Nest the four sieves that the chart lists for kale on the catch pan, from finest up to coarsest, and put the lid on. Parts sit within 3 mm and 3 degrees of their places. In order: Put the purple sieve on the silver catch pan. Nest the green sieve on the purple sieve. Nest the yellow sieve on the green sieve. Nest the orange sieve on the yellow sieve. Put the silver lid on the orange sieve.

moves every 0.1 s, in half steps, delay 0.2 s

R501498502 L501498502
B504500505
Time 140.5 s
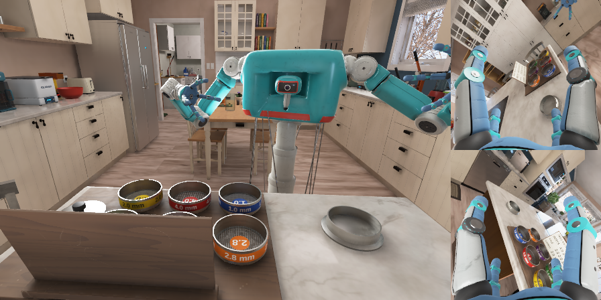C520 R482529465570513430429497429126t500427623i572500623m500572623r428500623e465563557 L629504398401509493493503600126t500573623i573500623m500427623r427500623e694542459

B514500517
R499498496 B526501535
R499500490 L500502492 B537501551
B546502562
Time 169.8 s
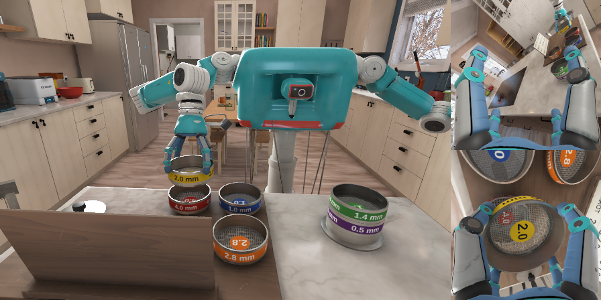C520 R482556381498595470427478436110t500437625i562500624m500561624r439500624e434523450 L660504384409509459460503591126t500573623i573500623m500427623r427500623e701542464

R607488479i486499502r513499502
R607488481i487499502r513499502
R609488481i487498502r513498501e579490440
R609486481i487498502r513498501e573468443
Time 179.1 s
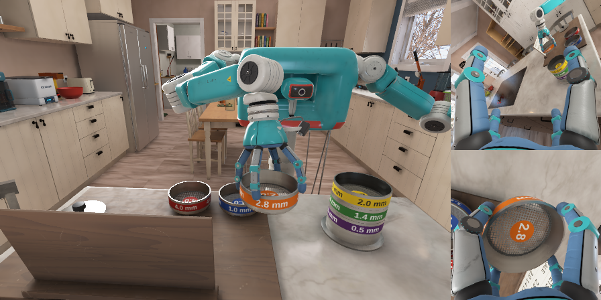C520 R525551351508595469450477417110t500437624i562500624m500561624r438500624e470515420 L660504384409509460460503591126t500573623i573500623m500427623r427500623e701542464

R605474525i487499502r513499502
R605480527i487499502r513499502
R607486527500498500500i487499502r513499502
R601492525i487499501m500488501r513499501
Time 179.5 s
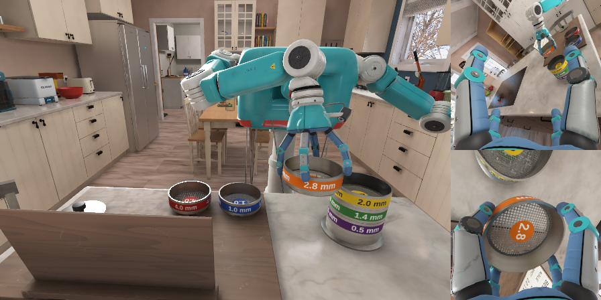C520 R550545357508595469450477417110t500437624i562500624m500561624r438500624e489511414 L660504384409509460460503591126t500573623i573500623m500427623r427500623e701542464

R591496522500500500500i487499501r513499501
R577498520i487498502r513498502
R561498517i487498502r513498501
R540498512i487498502r513498502
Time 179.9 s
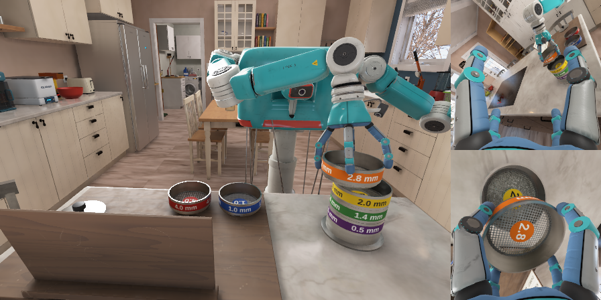C520 R568544361508595470450477416110t500437624i562500624m500561624r438500624e502509414 L660504384409509460460503591126t500573623i573500623m500427623r427500623e701542464

R516498505i487498502r513498502
Ri487498502r513498502
Ri487498502r513498502
Ri487498502r513498502
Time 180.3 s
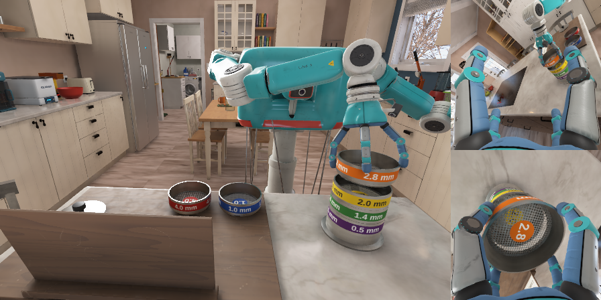C520 R575545362508595470450477416110t500437624i562500624m500561624r438500624e510509415 L660504384409509460460503591126t500573623i573500623m500427623r427500623e701542464

R502502504502500500500i487498502r513498502
R502512504i487498502r513498502e500502500
R502520504502500500500i487498502r513498502e500506500
R500520502i487498502r513497502
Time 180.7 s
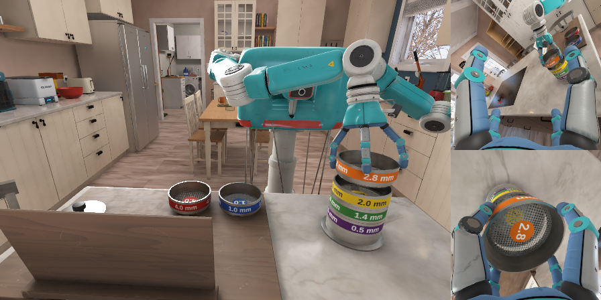C520 R575546363508595471450478416110t500437624i562500624m500561624r438500624e510509415 L660505384409509460460503591126t500573623i573500623m500427623r427500623e701542464

R500518502i487497502r513497502
R500514502i487497502r513497502
R500508502i487497502r513497502
R500502502i487497502r513497502
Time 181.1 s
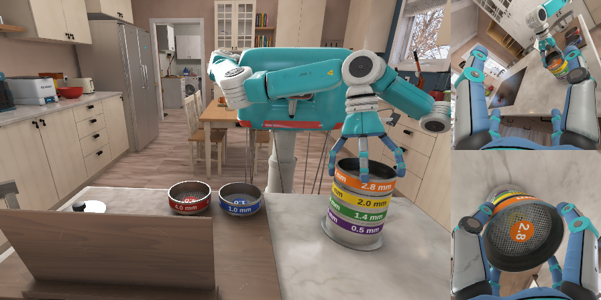C520 R575550363508595471450479416110t500437624i562500624m500561624r438500625e510511415 L660504384409509460460503591126t500573623i573500623m500427623r427500623e701542464

Ri487497502m500489502r513497501
Ri487497502r513497501
Ri487497501r513497501
Rt500503501i493499501m500494501r506499501
R500496502t500499500i500500501m500499500r500500501
R500494502t500498500i502500500m500501500r498500500
Rt500497500i503500500m500503500r498500500
R500492502t500496500i503500500m500504500r497500500
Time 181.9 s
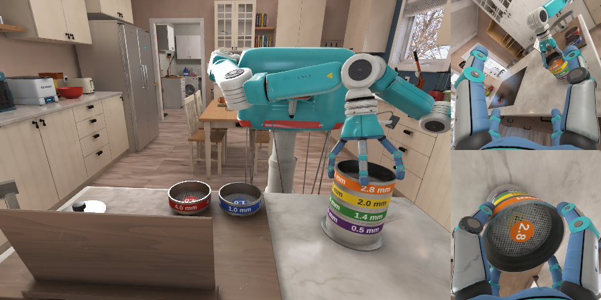C520 R575551363508595471450479416112t500436624i563500624m500562624r437500624e510511415 L660504384409509460460503591126t500573623i573500623m500427623r427500623e701542464

R500488502t500493499i506500500m500507500r494500500
R500476502t500494499i506500500m500507500r493500500
R500460502i505500499m500505499r495500499
R500450502r497500499
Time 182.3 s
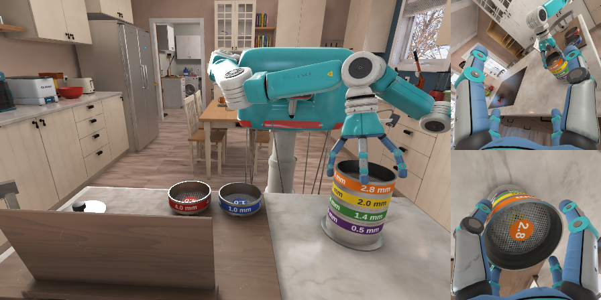C520 R575550363508595471450479416122t500432624i567500624m500567624r433500624e510511415 L660504384409509460460503591126t500573623i573500623m500427623r427500623e701542464

R500446502m500501499
R500458502
R500478502i501500500m500501500
hold
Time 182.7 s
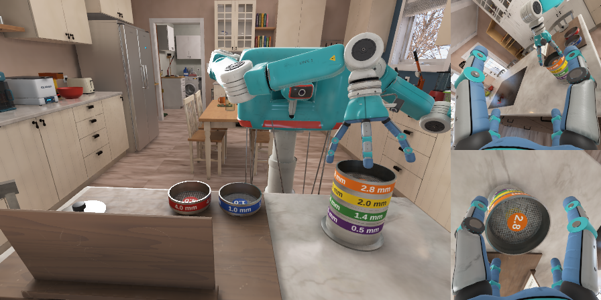C520 R575541363508595471450479416126t500428623i572500623m500572623r428500623e510506414 L660504384409509460460503591126t500573623i573500623m500427623r427500623e701542464

hold
R472496503500502500500t500504500i495500500m500495500r504500500
R440494505500504500500t500512500i488500500m500488500r512500500
R412494506500506500500i489500500m500489500e416516496
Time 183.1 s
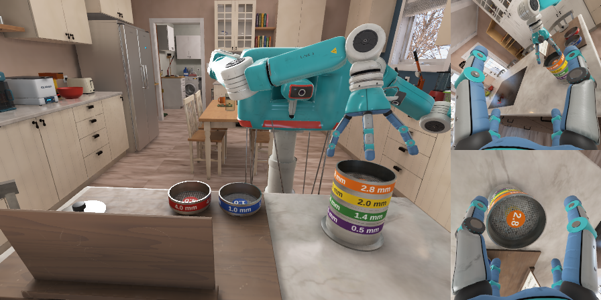C520 R575538363508595471450479416126t500428623i573500623m500573623r428500623e511504414 L660504384409509460460503591126t500573623i573500623m500427623r427500623e701542464

R398494507500506500500t500510499i489500499m500489499r510500499e406514500
R392494507500506500500t500506499i489500499m500489499r510500499e402516508
R392496507500508500500t500505500i489500500m500489500r511500500e405516514
R390500507500508500500t500505500i488500500m500488500r512500500
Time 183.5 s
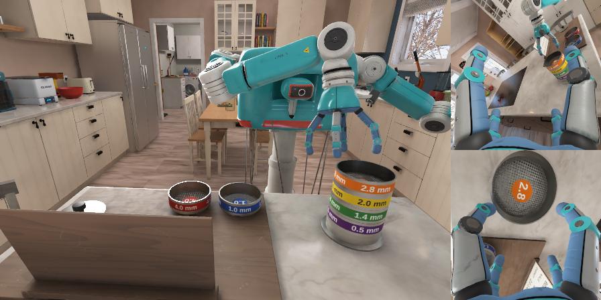C520 R558538364507595470447478418107t500440623i560500623m500560623r440500623e494508413 L660504384409509460460503591126t500573623i573500623m500427623r427500623e701542464

R390506507500508500500t500506500i487500500m500487500r512500500
R390510507498508500500t500507500i488500500m500488500r512500500
R391514509498508500500t500508500i488500500m500488500r512500500
R392518507500510500500t500509500i488500500m500488500r512500500
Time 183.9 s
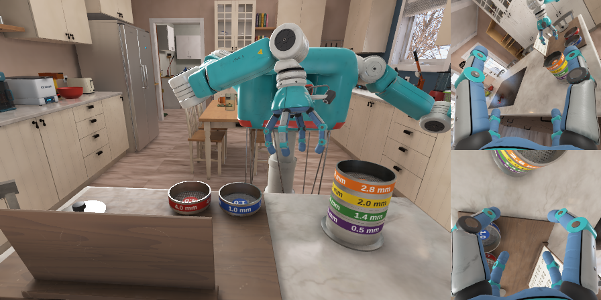C520 R531539365505595469441478422083t500448623i544500623m500544623r455500623e469513420 L660504384409509460460503591126t500573623i573500623m500427623r427500623e701542464

R392520507500510500500t500509500i493500500m500493500r510500500
R394522507500508502500t500512500i495500500m500495500r505500500
R392522507500508502500t500512500i496500500m500496500r504500500e432504551
R392520507498510500500t500501500e436500553
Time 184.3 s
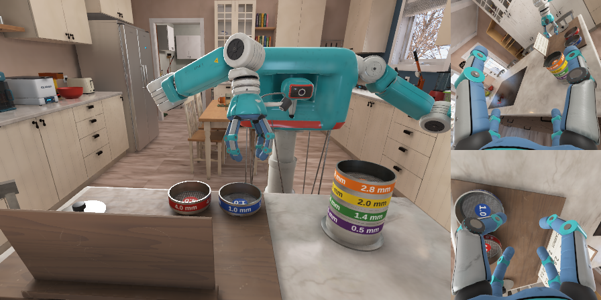C520 R507543366503595468436478426061t500458623i533500623m500533623r468500623e452516430 L660504384409509460460503591126t500573623i573500623m500427623r427500623e701542464

R394520507498510500500t500503499i490500498m500491498r509500498
R392522507498508500500t500501500i499500500m500499500r501500500
R392520507498508500500t500506499i495500499m500495499r505500499
R392520507500510500500t500502501i503500501m500503501r497500501
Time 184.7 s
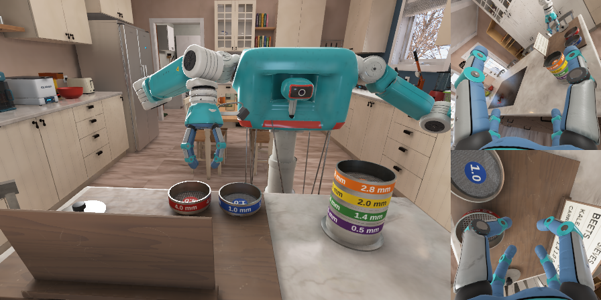C520 R486548367501595468432477430051t500464623i529500623m500529623r471500623e442516439 L660504384409509460460503591126t500573623i573500623m500427623r427500623e701542464

R392520507500510500500t500501500i499500500m500499500r501500500
R392522505498508500500t500502501i503500501m500503501r497500501
R390522507498508500500t500502500
R390520507498508500500
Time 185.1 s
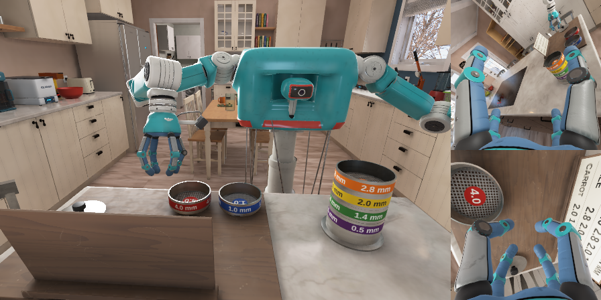C520 R460554369499595467427477436045t500468623i527500623m500527623r473500623e431516452 L660504384409509460460503591126t500573623i573500623m500427623r427500623e701542464

R392522507498508500500
R392524507498506502500i501500500m500501500e485490525
R396526507500506502500e491494518
R402530506
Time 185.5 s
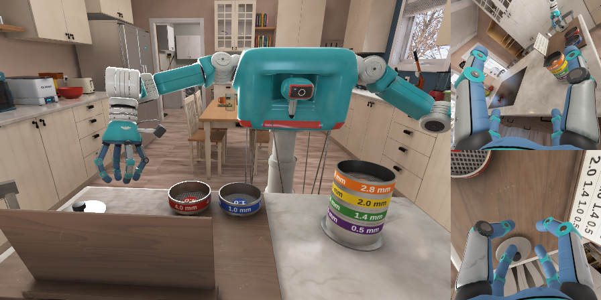C520 R436559370497594466424476440045t500470623i529500623m500529623r471500623e427515460 L660504384409509460460503591126t500573623i573500623m500427623r427500623e701542464

R412534506498504500500
R432532505
R450526504
R476514503
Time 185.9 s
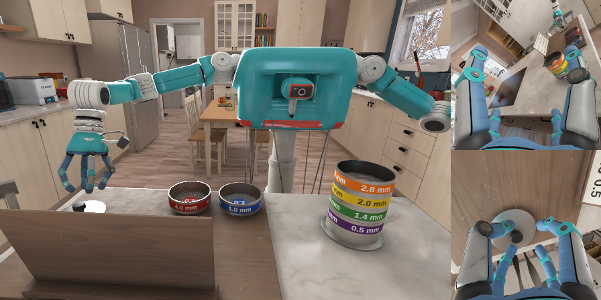C520 R417566371496594466422476442046t500470623i529500623m500529623r471500623e427516461 L660504384409509460460503591126t500573623i573500623m500427623r427500623e701542464

R494502502
hold
hold
R502514504
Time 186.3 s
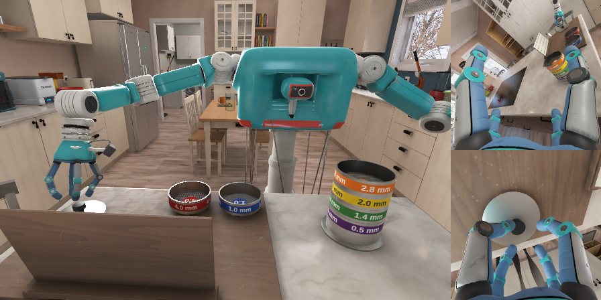C520 R411570371496594466422476443046t500470623i529500623m500530623r471500623e427518460 L660504384409509460460503591126t500573623i573500623m500427623r427500623e701542464

R504528506
R502532506
R500528502502500502500
R500522500
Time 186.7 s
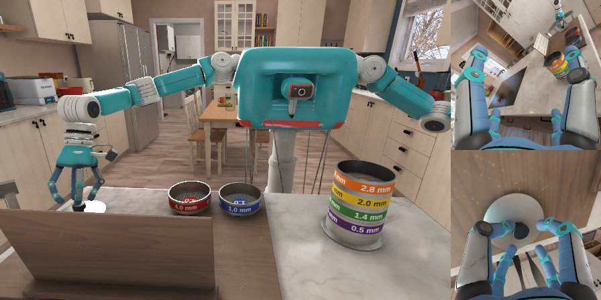C520 R411575372496594466422476443046t500470623i529500623m500530623r471500623e428520461 L660504384409509460460503591126t500573623i573500623m500427623r427500623e701542464

R502514500
R500508502
hold
hold
